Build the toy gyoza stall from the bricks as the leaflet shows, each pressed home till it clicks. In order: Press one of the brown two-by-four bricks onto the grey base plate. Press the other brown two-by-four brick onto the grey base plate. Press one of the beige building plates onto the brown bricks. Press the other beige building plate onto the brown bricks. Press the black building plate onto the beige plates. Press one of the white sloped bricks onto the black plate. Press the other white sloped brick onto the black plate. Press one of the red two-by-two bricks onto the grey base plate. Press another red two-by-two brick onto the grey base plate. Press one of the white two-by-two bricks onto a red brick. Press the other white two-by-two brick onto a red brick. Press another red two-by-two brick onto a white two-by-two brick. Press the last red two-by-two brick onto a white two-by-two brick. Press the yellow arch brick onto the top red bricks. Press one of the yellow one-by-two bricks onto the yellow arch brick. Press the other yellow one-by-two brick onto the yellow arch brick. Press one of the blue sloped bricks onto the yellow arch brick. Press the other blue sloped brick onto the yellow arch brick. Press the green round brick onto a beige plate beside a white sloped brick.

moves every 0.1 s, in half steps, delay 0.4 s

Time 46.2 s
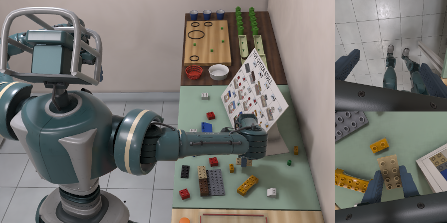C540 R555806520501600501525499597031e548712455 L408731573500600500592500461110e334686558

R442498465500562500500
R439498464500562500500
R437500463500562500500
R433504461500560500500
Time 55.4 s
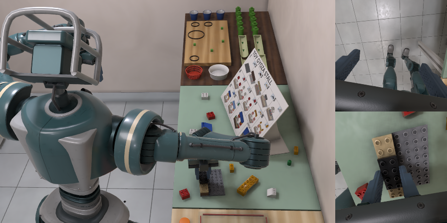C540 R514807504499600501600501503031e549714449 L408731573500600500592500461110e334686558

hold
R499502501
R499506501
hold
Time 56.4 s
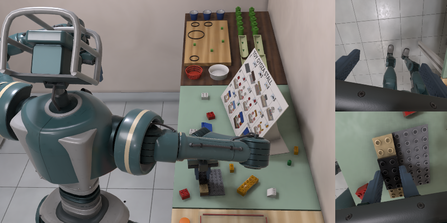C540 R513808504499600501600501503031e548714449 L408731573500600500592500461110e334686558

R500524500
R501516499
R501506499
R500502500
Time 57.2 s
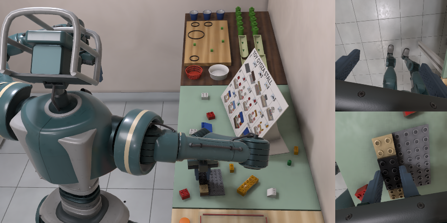C540 R513809504500600501600500503031e548715449 L407731573500600500592500461110e334686558

hold
hold
hold
R500494500
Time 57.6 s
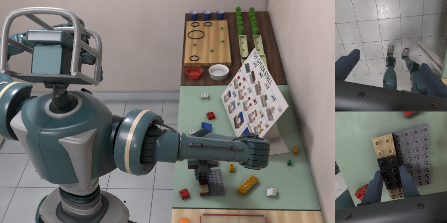C540 R513809504499600501600501503031e548715449 L408731573500600500592500461110e334686558

R504464499499496501500
R518434496499486501500
R557436485500464500500
R594456474500446500500
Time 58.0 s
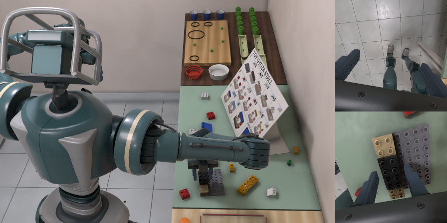C540 R513808504499600501600501503048e548715449 L408731573500600500592500461110e334686558

R607482470499436501500
R605504472499432501500
R600514474499430499500
R597516474499430499500
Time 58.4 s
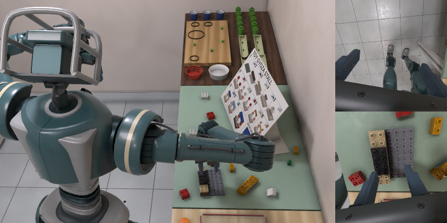C540 R522797502499600501597501523048e550709442 L407731573500600500592500461110e334686558

R600516474500430500500
R604518473500430500500
R604518473501436499500e503494506
R597516474501446499500e503496511
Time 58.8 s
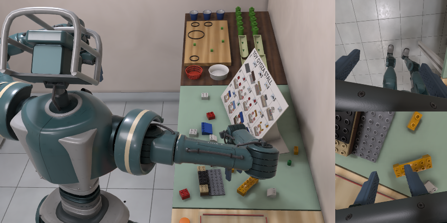C540 R545797496499600500574501567048e549704431 L408731573500600500592500461110e334686558

R581510481500462500500e501506513
R556510483499478499500
R530506491
R509502497500496500500
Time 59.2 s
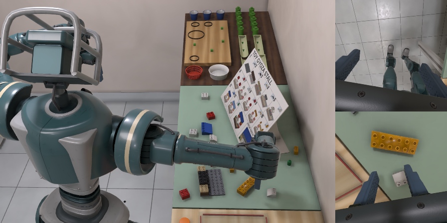C540 R568801490500600500534500594048e549703430 L408731573500600500592500461110e334686558

hold
R499500501
hold
hold
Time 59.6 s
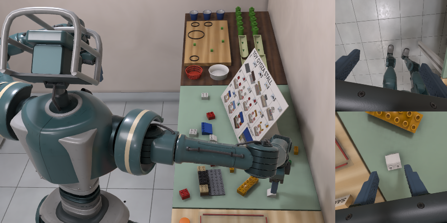C540 R579803487500600500520500598048e549705432 L408731573500600500592500461110e334686558

hold
R499500501
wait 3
R501526504500502500500
R504550507
R504556504
R501548501
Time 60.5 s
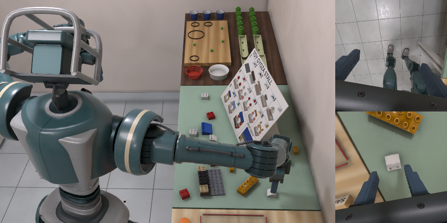C540 R578803487500600500519500598048e549705433 L408731573500600500592500461110e334686558

R500532500
R500516500
R500506500501500499500
hold
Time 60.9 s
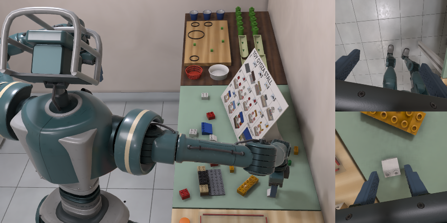C540 R579811488500600500520500598048e549709438 L408731573500600500592500461110e334686558

hold
hold
R500500500500500500460
R500500500500500500460
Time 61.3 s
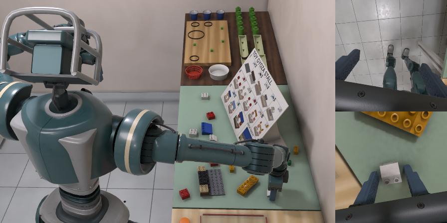C540 R579816488500600500520500598048e549711440 L408731573500600500592500461110e334686558

R500500500500500500460
R500500500500500500462
hold
hold
R499494501500502500500
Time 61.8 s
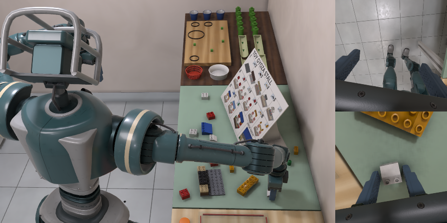C540 R579816488500600500520500598038e549711440 L408731573500600500592500461110e334686558

R483472505500506500500
R463450510500514500500
R430452519500534500500
R400468529500554500500
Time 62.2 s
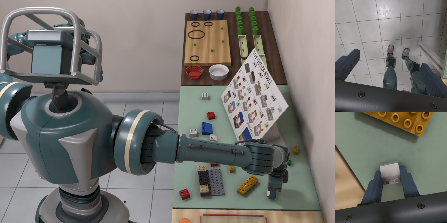C540 R579816488500600500520500598031e549711440 L408731573500600500592500461110e334686558

R394482531500564500500
R400488531500568500500
R406492529500570500500
R407494527500570500500
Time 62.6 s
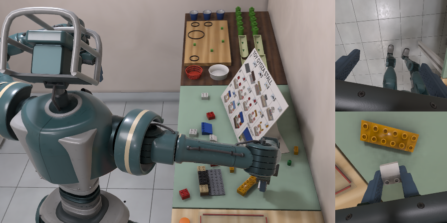C540 R567807492501600501539499592031e549706435 L408731573500600500592500461110e334686558

R405494527500570500500e502506531
R403492529501568501500
R402492530501562501500
R405494527500554500500
